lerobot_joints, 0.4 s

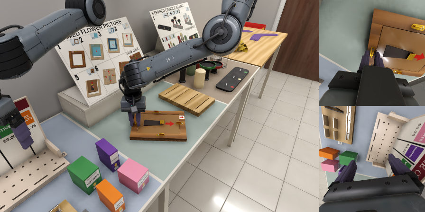R joints 35 -8 1 52 49 -83 120, 598 -227 209, 2 4 -100, 25 -97 -3, 94. L joints 26 -2 -88 61 -47 -55 -27, 224 -85 35, 0 0 -100, -41 91 0, 18. Torso joints 687. Base. Camera 755 289 589, -73 -36 -59, -44 90 0
{"right_j1.pos": 35.3, "right_j2.pos": -7.6, "right_j3.pos": 1.2, "right_j4.pos": 51.6, "right_j5.pos": 49.0, "right_j6.pos": -83.4, "right_j7.pos": 120.0, "right_grip.pos": 100, "left_j1.pos": 25.5, "left_j2.pos": -2.1, "left_j3.pos": -87.6, "left_j4.pos": 60.9, "left_j5.pos": -47.1, "left_j6.pos": -54.5, "left_j7.pos": -27.4, "left_grip.pos": 19, "t1.pos": 687.1, "forward.pos": 0.0, "left.pos": 0.0, "turn_left.pos": 0.0}

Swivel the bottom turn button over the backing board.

{"right_j1.pos": 35.2, "right_j2.pos": -7.6, "right_j3.pos": 1.2, "right_j4.pos": 51.6, "right_j5.pos": 49.0, "right_j6.pos": -83.4, "right_j7.pos": 120.0, "right_grip.pos": 100, "left_j1.pos": 25.5, "left_j2.pos": -2.1, "left_j3.pos": -87.5, "left_j4.pos": 61.0, "left_j5.pos": -47.2, "left_j6.pos": -54.5, "left_j7.pos": -27.4, "left_grip.pos": 0, "t1.pos": 687.1, "forward.pos": 0.0, "left.pos": 0.0, "turn_left.pos": 0.0}
